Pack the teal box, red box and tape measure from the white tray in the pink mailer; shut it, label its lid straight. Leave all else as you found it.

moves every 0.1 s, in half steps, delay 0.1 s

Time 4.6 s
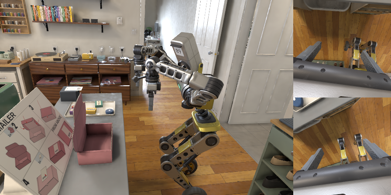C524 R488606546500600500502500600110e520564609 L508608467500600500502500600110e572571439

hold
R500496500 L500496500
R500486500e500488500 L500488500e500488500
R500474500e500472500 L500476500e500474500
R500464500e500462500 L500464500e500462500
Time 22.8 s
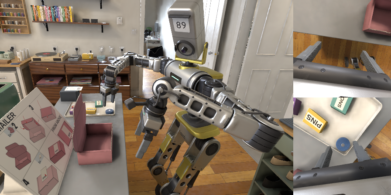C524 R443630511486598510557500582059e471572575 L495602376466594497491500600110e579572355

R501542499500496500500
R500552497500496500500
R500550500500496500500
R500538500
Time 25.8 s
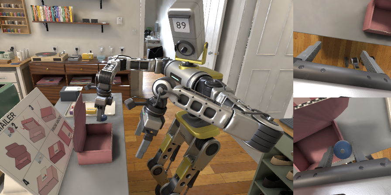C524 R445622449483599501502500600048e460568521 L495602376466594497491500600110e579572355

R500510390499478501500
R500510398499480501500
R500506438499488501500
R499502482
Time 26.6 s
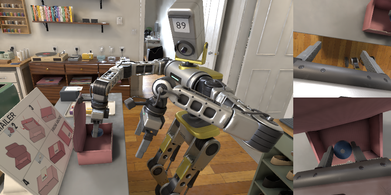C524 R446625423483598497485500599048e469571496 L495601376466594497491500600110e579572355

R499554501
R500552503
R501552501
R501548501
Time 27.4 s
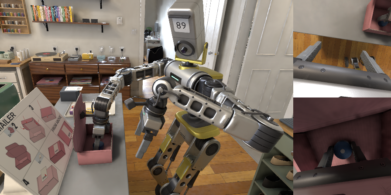C524 R446643424483598497485500599056e470581496 L495602376466594497491500600110e579572355

hold
hold
hold
R500456500
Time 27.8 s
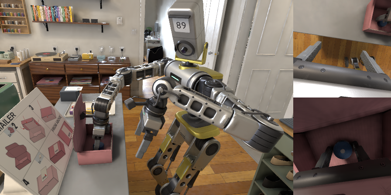C524 R446644424483598497485500599058e470580495 L495602376466594497491500600110e579572355

R500412503
R497398514500504500500
R496412533500512500503
R488444562500522500500
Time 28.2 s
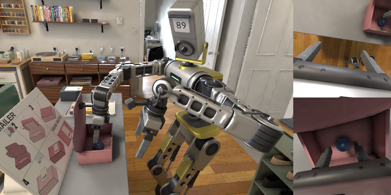C524 R446626426483598497487501599058e467570500 L495602376466594497491500600110e579572355

R483474590501532499500e469478582
R481490606501536499500
R483496607501538499500
R481498606500538500500
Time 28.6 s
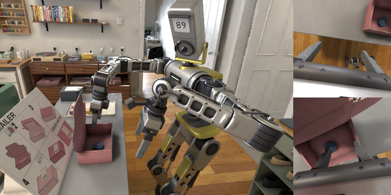C524 R443620443482598501507500600061e462567514 L495601376466594497491500600110e579572355

R481498606501538499504
R483498607501538499500e495496586
R481498606501538499500e503492588
R480498605500538500500
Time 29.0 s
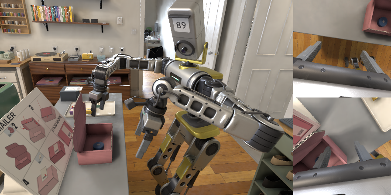C524 R438619466484598506536500593065e459567534 L495601376466594497491500600110e579572355

R480500605500538500500
R478502603501538499500
R477504605501538499500
R476504603501538499500
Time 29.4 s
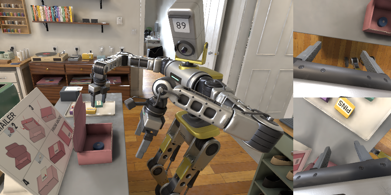C524 R434619489486599510561500579065e461567553 L495601376466594497491500600110e579572355

R476504603500538500500e528498568
R476504603500538500500
R477502602500538500500
R477504602501540499500
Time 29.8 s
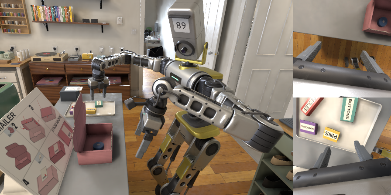C524 R428620512490599513581500558065e467568568 L495601376466594497491500600110e579572355

R477512599503538500500
R481538578501532501500
R488558554500524500500
R494542528500514500500
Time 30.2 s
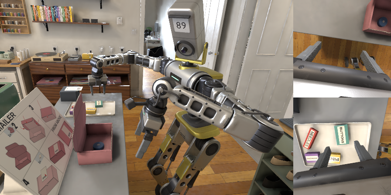C524 R423624532494599516594500533065e473571578 L495601376466594497491500600110e579572355

R497514508
hold
hold
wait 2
R499522499
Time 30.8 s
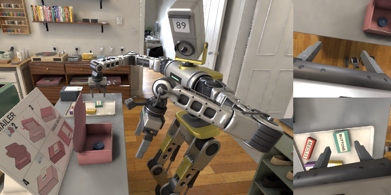C524 R422630536495599516596500527065e474573580 L495602376466594497491500600110e579572355

R499546499e496508496
R499556499501502499500
R499550499
R500538500
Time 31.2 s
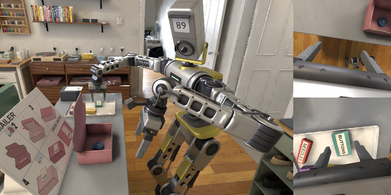C524 R422637536496598517596500527065e474574578 L495602376466594497491500600110e579572355

R500522500
R500510500
hold
hold
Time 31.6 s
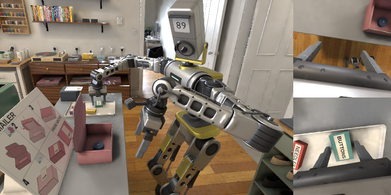C524 R422643536496598517596500526065e473576578 L495602376466594497491500600110e579572355

R500500500500500500474
hold
hold
hold
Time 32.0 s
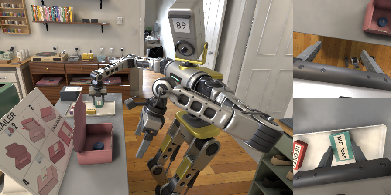C524 R422643536496598517596500526048e473576578 L495602376466594497491500600110e579572355

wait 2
R500478500
R500454497500498500500
R506432483500482500500
R513420468500466500500
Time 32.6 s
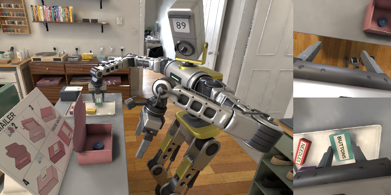C524 R422634534495598517595500532048e473574578 L495602376466594497491500600110e579572355

R520424449500458500500e494472491
R527438434500454500500e487472482
R531462421500454500500
R534482412500456500500
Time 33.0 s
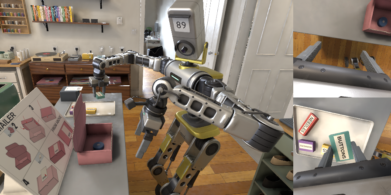C524 R427621523489598514581500558048e472569577 L495601376466594497491500600110e579572355

R536492411500456500500
R536494408499456499500
R534496407499458499500e473490445
R531498407500460500500
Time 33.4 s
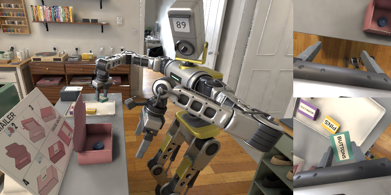C524 R435619503486598510557500582048e467568567 L495602376466594497491500600110e579572355

R523500404500462500500
R514504404500464500500
R507508402500466500500
R500510401499468499500
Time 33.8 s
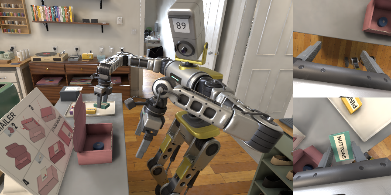C524 R440620482483598506532499595048e461567552 L495601376466594497491500600110e579572355

R498510401499468499500e490500419
R496510402499468501500
R498510401499468501500
R499510402499468501500
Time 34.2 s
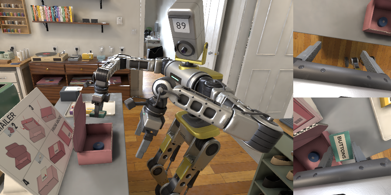C524 R440623457483599501504499600048e459569528 L495602376466594497491500600110e579572355

R498510401499468501500
R497508409499472501500
R499506445500482500500
R499502482
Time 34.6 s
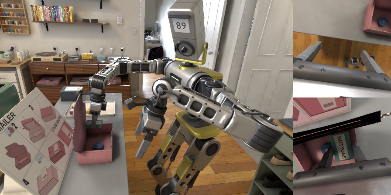C524 R440624440483599498485500599048e462570513 L495602376466594497491500600110e579572355

hold
hold
R499532501e499512501
R497566500499502501500e499524499
